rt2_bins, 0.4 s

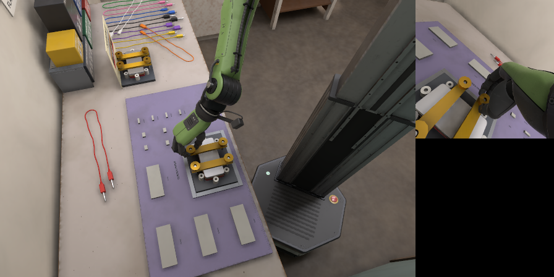R 273 -458 70, 0 1 -100, 76 -65 -1, 17, tips 11 30 124, 24 61 125, 7 64 125, -10 42 57. Base. Camera 574 -273 728, -47 -20 -86, -41 91 1

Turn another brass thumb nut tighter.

0 129 128 128 130 130 21 252 129 130 125 128 128 127 129 126 127 128 129 127 128 128 128
